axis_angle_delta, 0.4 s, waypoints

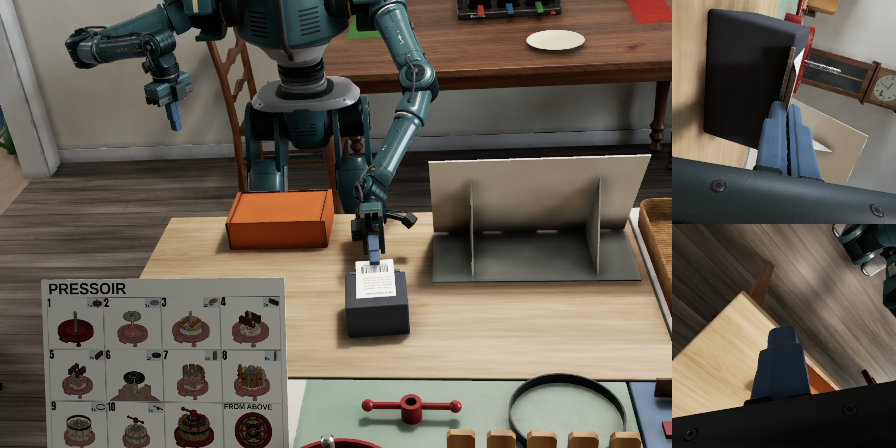R 327 -262 218, 0 -1 -100, -86 51 -1, 0. L 739 237 82, 98 8 -20, 20 2 98, 0. Base. Camera 2100 371 1021, -84 -13 -52, -9 99 -9

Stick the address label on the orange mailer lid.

left position: 0.0 0.1 0.0; gripper: 0.0
base: 0.0 0.0 0.0
